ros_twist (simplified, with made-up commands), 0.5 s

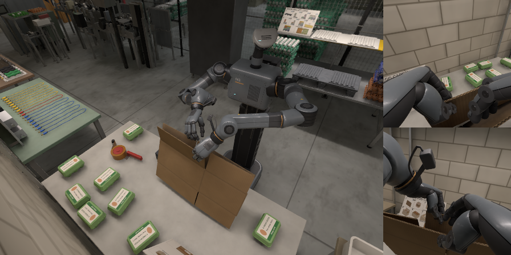R 618 -20 445, 28 50 -82, 95 -5 30, 31, tips 17 23 123, 26 71 124, 6 70 124, -15 71 121. L 700 12 409, -2 -48 -88, -100 4 0, 0, tips 19 -29 123, 23 -43 122, 6 -43 122, -12 -44 120. Base. Camera 1180 390 1154, -57 -46 -68, -60 80 -4

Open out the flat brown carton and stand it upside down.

right_twist: {linear: {x: 0.029, y: 0.049, z: -0.079}, angular: {x: 0.00, y: 0.00, z: 0.00}}
right_gripper: {position: 0.030}
right_thumb: {thumb_x: 0.000, thumb_y: 0.000, thumb_z: 0.000}
right_index: {index_x: 0.000, index_y: 0.000, index_z: 0.000}
right_middle: {middle_x: 0.000, middle_y: 0.000, middle_z: 0.000}
right_ring: {ring_x: 0.000, ring_y: 0.000, ring_z: 0.000}
left_twist: {linear: {x: 0.000, y: 0.000, z: 0.000}, angular: {x: 0.00, y: 0.00, z: 0.00}}
left_gripper: {position: 0.000}
left_thumb: {thumb_x: 0.000, thumb_y: 0.000, thumb_z: 0.000}
left_index: {index_x: 0.000, index_y: 0.004, index_z: -0.003}
left_middle: {middle_x: 0.000, middle_y: 0.000, middle_z: 0.000}
left_ring: {ring_x: 0.000, ring_y: 0.002, ring_z: -0.002}
cmd_vel: {linear: {x: 0.000, y: 0.000}, angular: {z: 0.000}}
